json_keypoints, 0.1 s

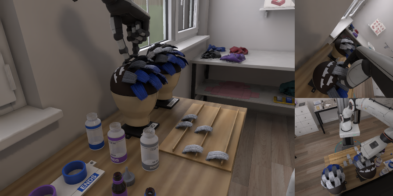R 720 131 309, -11 -3 -99, 28 -96 0, 18, tips 22 39 176, 22 92 178, 10 64 89, -14 61 79, -31 60 72. Base. Camera 160 605 449, 66 -64 -39, -71 -70 -4
{"arm": {"points": [734.0, 134.5, 427.7, 715.0, 149.1, 308.6, 725.6, 112.5, 308.5], "thumb": [21.5, 38.6, 176.1], "index": [21.9, 92.2, 177.9], "middle": [9.7, 63.8, 88.8], "ring": [-14.1, 61.1, 79.2], "little": [-31.1, 59.5, 72.0]}, "base": [0.0, 0.0, 0.000]}

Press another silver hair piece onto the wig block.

{"arm": {"points": [732.7, 134.4, 424.7, 716.3, 141.8, 305.6, 722.6, 119.9, 305.5], "thumb": [22.5, 51.2, 173.5], "index": [23.7, 79.3, 174.7], "middle": [9.6, 63.8, 88.7], "ring": [-14.3, 61.5, 78.9], "little": [-30.5, 59.5, 72.0]}, "base": [-0.1, 0.1, 0.000]}
